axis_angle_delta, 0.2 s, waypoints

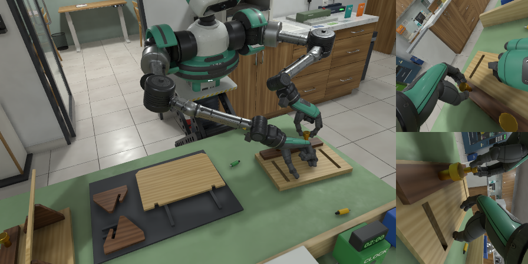R 619 57 35, 56 15 -81, -17 98 6, 65, tips 13 8 124, 23 88 125, 7 89 125, -10 41 65, -21 39 58. L 513 159 82, 3 4 -100, -64 -77 -5, 19, tips 16 -29 124, 24 -64 125, 6 -64 125, -10 -43 56, -22 -42 51. Base. Camera 1116 -506 665, -77 31 -55, 42 90 -8

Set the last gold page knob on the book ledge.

right position: 0.0 -0.1 -0.6; rotation: -0.87 0.50 0.00 0.6; gripper: 6.8; thumb: 0.2 -0.2 0.1; index: 0.2 0.1 0.0; middle: 0.0 0.0 0.0; ring: 0.0 0.0 0.0; little: 0.0 0.0 0.0
left position: 0.1 0.0 -0.3; rotation: -0.03 1.00 -0.05 0.1; gripper: 0.4; thumb: 0.2 -1.5 -0.4; index: -0.2 0.9 -0.2; middle: 0.0 0.6 -0.2; ring: 0.0 0.0 0.0; little: 0.1 0.1 0.1
base: 0.0 0.0 0.0
